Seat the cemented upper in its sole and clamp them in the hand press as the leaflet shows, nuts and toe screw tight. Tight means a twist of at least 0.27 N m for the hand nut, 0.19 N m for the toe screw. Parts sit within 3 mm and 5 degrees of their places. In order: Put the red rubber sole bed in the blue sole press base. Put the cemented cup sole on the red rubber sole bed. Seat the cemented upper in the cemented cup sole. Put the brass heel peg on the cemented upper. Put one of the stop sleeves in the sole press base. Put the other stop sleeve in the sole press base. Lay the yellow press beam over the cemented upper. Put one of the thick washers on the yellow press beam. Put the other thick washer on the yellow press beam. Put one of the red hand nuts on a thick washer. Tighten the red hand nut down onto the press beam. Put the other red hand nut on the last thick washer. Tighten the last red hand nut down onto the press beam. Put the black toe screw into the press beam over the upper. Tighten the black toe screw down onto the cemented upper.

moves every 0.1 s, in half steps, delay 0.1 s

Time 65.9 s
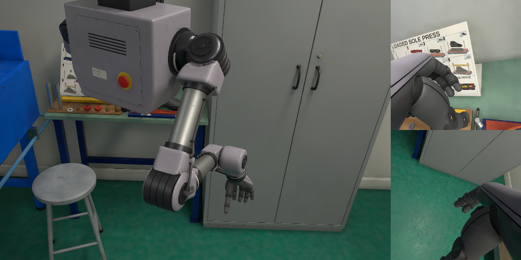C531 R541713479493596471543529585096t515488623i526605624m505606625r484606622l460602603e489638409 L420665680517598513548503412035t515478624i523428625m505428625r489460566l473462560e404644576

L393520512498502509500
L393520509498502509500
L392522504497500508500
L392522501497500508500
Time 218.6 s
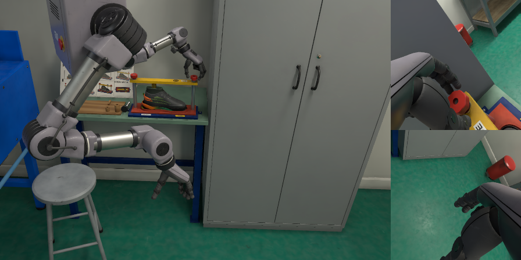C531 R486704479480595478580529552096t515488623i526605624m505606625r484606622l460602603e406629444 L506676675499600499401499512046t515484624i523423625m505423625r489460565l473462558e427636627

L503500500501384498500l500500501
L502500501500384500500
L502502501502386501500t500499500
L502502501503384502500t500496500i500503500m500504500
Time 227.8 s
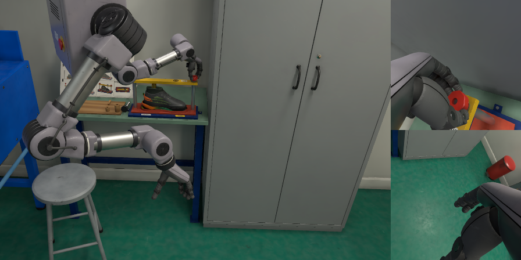C531 R487704479480595478580529552096t515488623i526605624m505606625r484606622l460602603e406629444 L506676675499600500429500430028t515475624i522433625m505431625r489460560l473463555e430645606

L497500500498616499500t502477493i499510497m500511496r500499497l500499498
L499500502498616499500t502478493m500510496l500499498
L499500502498614499500t501480494i499509497m500509497r500499498l500499498
L499500502498616499500i499508498r500499499
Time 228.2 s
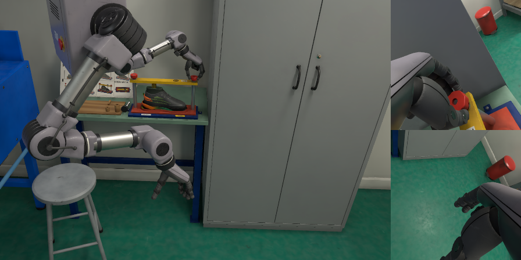C531 R486704479480595478580529552096t515488623i526605624m505606625r484606622l460602603e406629444 L506677675499600500400499503028t516475624i522433625m505431625r488459557l473462553e424641621

L500500503498612499500m500508498r500499499l500499499
L500500503498592499500r500498499
L502500501498568499500l500499499
L502500501500556500500
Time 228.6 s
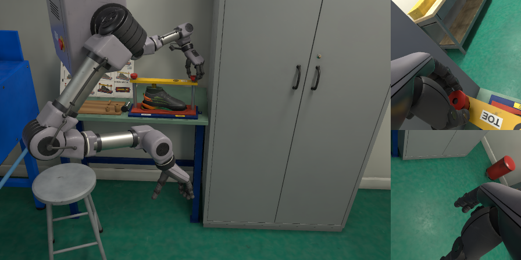C531 R487704479480595478580529552096t515488623i526605624m505606625r484606622l460602603e406629444 L505677675500600500426500567028t517475624i522433625m505431625r488457556l472461551e436626633

L503500502499554502500t499483496m500507498
L503500500499540502500t499492498i500504499m500504499
L504498498500520500500t500501500i500501500m500501500l500500501
Li500499500m500499500
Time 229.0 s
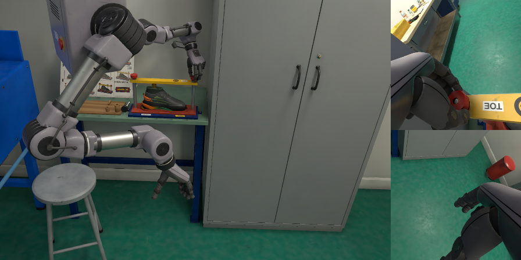C531 R487704479480595478580529552096t515488623i526605624m505606625r484606622l460602603e406629444 L505677675500600499450501587029t517475624i522432625m505431625r488457556l472460551e449610637

L503500500t499500500
L502500501502488501500t499500500i500499500m500498500
L503500500500470500500t499501500i500498500m500498500
L500502497500456500500t499505500i501494500m500494500r500501502l500501501
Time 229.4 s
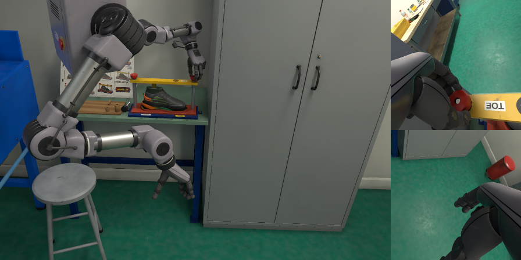C531 R487704479480595478580529552096t515488623i526605624m505606625r484606622l460602603e406629444 L506676676500600500446500584033t517478624i523430625m505430625r488457556l472460552e449611636

L498500499500452500500t499506500i501492500m500494500r500501505l500501504
L500500497500450500500t499505500i501494500r500501505l500501505
L498502499498428499500t499502500r500501505l500501505
L498502499498404499500r500501505l500501504
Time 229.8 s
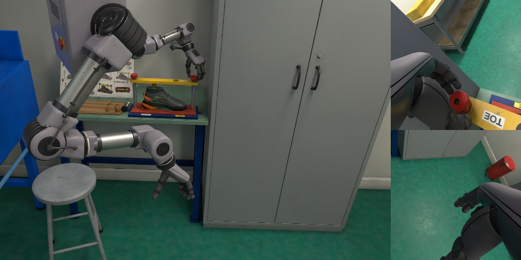C531 R487704479480595478580529552096t515488623i526605624m505606625r484606622l460602603e406629444 L506676675499600501420499560045t516484624i523423625m505423625r488458560l473461556e437625633

L500502497498388499500r500501504
L504502495500386500500r500501503
L504500498501384498500r500501502l500500501
L503500500501384498500
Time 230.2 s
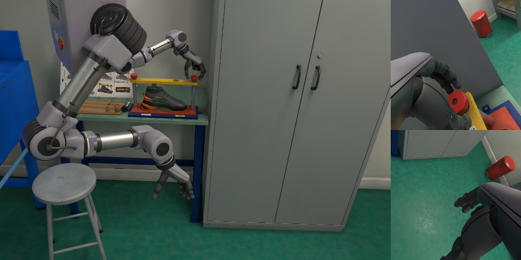C531 R486704479480595478580529552096t515488623i526605624m505606625r484606622l460602603e406629444 L506677675499600499400499497046t515484624i523423625m505423625r489459565l473462559e424640623

L502500501501384498500
L503502502502386501500t500499500i500501500m500501500
L503502502502386504500t500495500i500505500m500505500
L503500500502392504500t500492500i499508500
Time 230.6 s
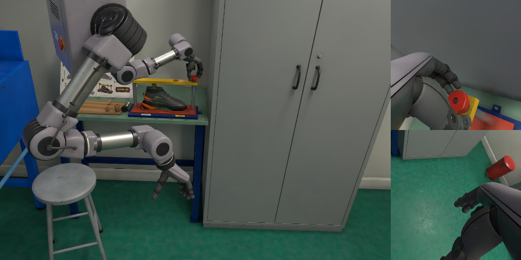C531 R487704479480595478580529552096t515488623i526605624m505606625r484606622l460602603e406629444 L506677675501600499441500420045t515483624i523423625m505424625r489460566l473462560e429646607

L503498500503424502500t500495500i500505500m500505500
L503500500503468502500t500496500i500505500m500505500
Lt500497500i500504500m500505500
Lt500497500m500501500
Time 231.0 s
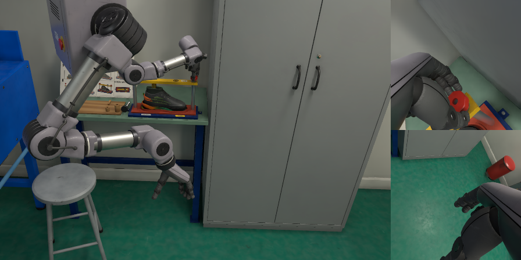C531 R487704479480595478580529552096t515488623i526605624m505606625r484606622l460602603e406629444 L507676675501600500481500402032t515477624i523430625m505429626r489460566l473462560e438643601

L500502497500506500500t500495499m500503499
L498502499499542502500t501481495i499508498m500510496r500500498l500500498
L498502499499584502500t502477493i499511497m500513495r500500497
L498502499500608500500t501481495i499510497m500511496l500500497
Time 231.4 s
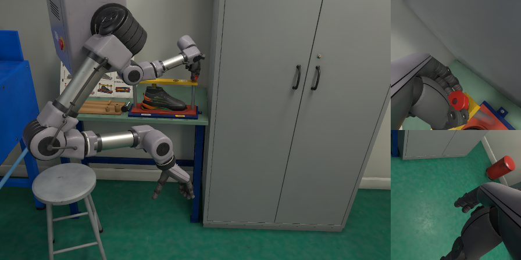C531 R487704479480595478580529552096t515488623i526605624m505606625r484606622l460602603e406629444 L507676675500600500471500404029t515475624i522432625m505430625r489460566l473462559e437644602

L497500500501616498500t501479494i499511497m500513496r500500497
L497500500500616500500t501478493i499511497r500500497l500500498
L497500500498614499500l500500498
L499500502498614499500t501479494i499509498m500511497r500500497l500500498
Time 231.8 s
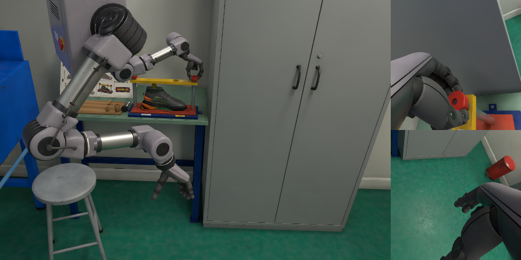C531 R487704479480595478580529552096t515488623i526605624m505606625r484606622l460602603e406629444 L506677675499600500408499462027t515475624i522433625m505431625r489460561l473462556e425644613

L499500502498616499500t501480495l500500498
L498500503498616499500t501481495i499508498m500510497r500499497l500499498
L499500504498612499500t501483495i500507498m500509497l500499498
L500500503498592499500t500484496i500506499m500507498r500499498l500499498
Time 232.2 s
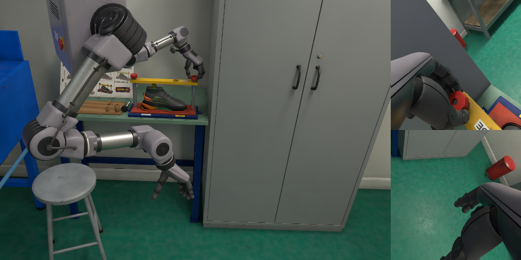C531 R487704479480595478580529552096t515488623i526605624m505606625r484606622l460602603e406629444 L506677675499600500408499540028t516475624i522433625m505432625r488459558l473462553e428634628

L500500503498572499500t499486497r500499498
L503500502500558500500r500499499l500499499
L503500502500552500500r500498499l500499499
L502500501500540500500t499493498i500503499m500504499r500499500
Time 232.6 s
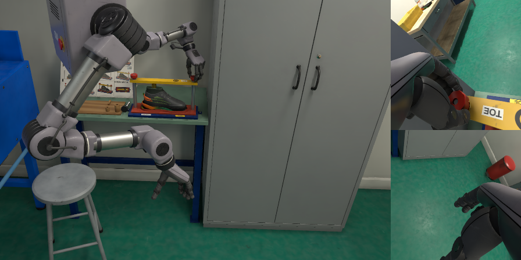C531 R486704479480595478580529552096t515488623i526605624m505606625r484606622l460602603e406629444 L505677675500600500439500579028t517475624i522433625m505432625r488458556l472461552e442620635

L503500500500522500500t499500500i500501500m500501500r500501501l500501500
Lt500501500i500499500m500499500l500501501
L503500500502504501500
L502500501502492501500t499500500i500499500m500498500
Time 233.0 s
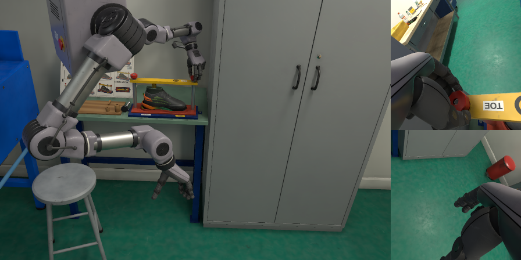C531 R487704479480595478580529552096t515488623i526605624m505606625r484606622l460602603e406629444 L505677675500600500451500587031t518477624i522432626m505431626r488459557l473461552e450609637

L502500501500474500500t499501500i500499500
L498502499500460500500t499504500i501495500m500495500
L500500497500454500500t498507500i501490500m500493500r500501504l500501503
L501500498498454499500i501492500r500501506l500501505
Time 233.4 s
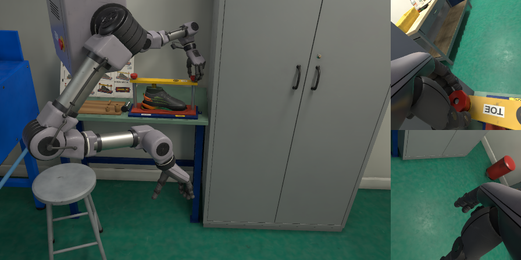C531 R487704479480595478580529552096t515488623i526605624m505606625r484606622l460602603e406629444 L506677675500600501435499576037t517480625i523428626m505427626r488459557l473461552e444618635

L500500500498440499500t499502500i500496500
L500502500500414500500r500500505l500500504
L500502497500392500500i500501500l500500503
L501502496500386497500r500500503
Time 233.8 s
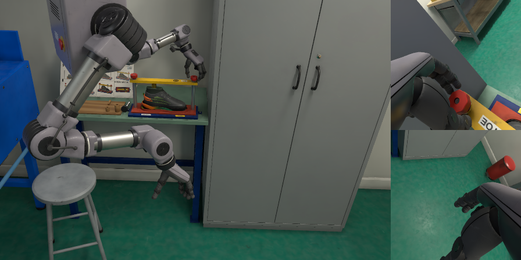C531 R487704479480595478580529552096t515488623i526605624m505606625r484606622l460602603e406629444 L506677675499600500407499536046t516484625i523422626m505423626r489460564l473462558e431631630

L502500497500384497500
L503500500501386498500
L504500501502386501500
L504500501502386501500
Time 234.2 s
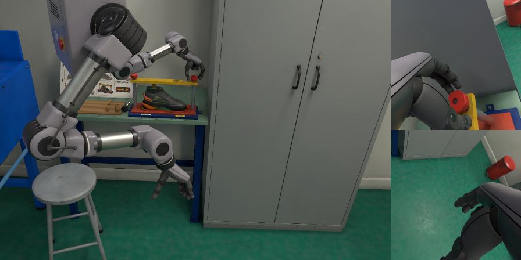C531 R487704479480595478580529552096t515488623i526605624m505606625r484606622l460602603e406629444 L506677675500600499410500457046t516483625i523422626m505423626r489460566l473462559e423643616

L503502500502384501500t499496500i500504500m500504500
L502502501502382501500t499493500i499506500m500507500
L502500501503406502500t500495500i499506500m500506500
L504498501503450502500t500495500i499506500m500506500
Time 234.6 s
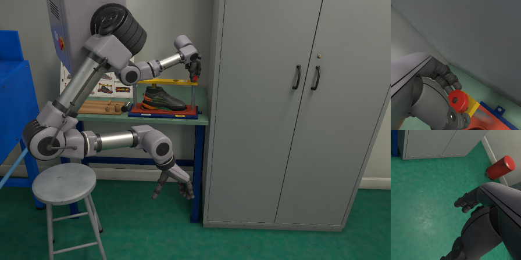C531 R487704479480595478580529552096t515488623i526605624m505606625r484606622l460602603e406629444 L506677675502600499469499405037t515479625i523427626m505427626r489460566l473462559e434645603

Lt500496500i500505500m500501500
L498502499t500499500i500502500m500501500
Lt501491498i500505499m500505498r500500499l500500499
L498502499500526503500t501483495i499509497m500510496r500500497l500500497
